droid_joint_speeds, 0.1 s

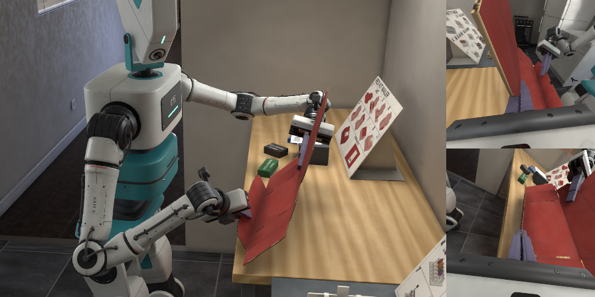R joints -3 33 0 131 74 -78 109, 384 -116 71, 30 76 -58, 89 -2 45, 3. L joints 62 32 -49 75 115 -80 129, 526 37 170, -12 -86 -49, -98 2 21, 3. Torso joints 396. Base. Camera 572 -1452 830, -17 91 -38, 98 19 1

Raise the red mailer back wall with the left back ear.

[0.88, 0.02, -0.40, -0.67, 0.40, -0.63, 0.82, 1.00, -0.23, 0.22, 0.11, 0.52, -0.11, 0.32, -0.18, 1.00, 0.000, 0.000, 0.000, 0.00]
